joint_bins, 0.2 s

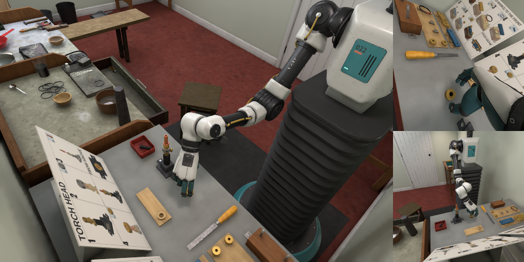R joints 26 1 79 25 -76 -40, 558 -170 51, 0 0 -100, 77 64 0, 54, tips 15 12 124, 24 81 125, 6 81 125, -10 40 66, -21 39 59. Torso joints 435. Base. Camera 888 204 828, -47 -52 -71, -78 63 6

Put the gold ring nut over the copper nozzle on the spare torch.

127 128 117 129 139 123 81 128 138 128 128 119 128 128 119 128 128 128 128 128 128 128 128 128 128 128
